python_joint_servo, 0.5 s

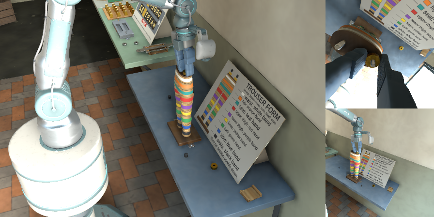R joints 8 11 102 -7 64 163, 514 -98 326, 3 -12 -99, 20 -97 12, 25. Torso joints 109. Base. Camera -8 -1138 1041, 29 74 -60, 92 -39 -4
arm.servo_j([0.144, 0.196, 1.781, -0.124, 1.115, 2.842])
arm.gripper.move(0.025)
torso.move(0.109)
base.move(0.000, 0.000, 0.000)

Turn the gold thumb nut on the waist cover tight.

arm.servo_j([0.145, 0.207, 1.769, -0.126, 1.135, 2.942])
arm.gripper.move(0.040)
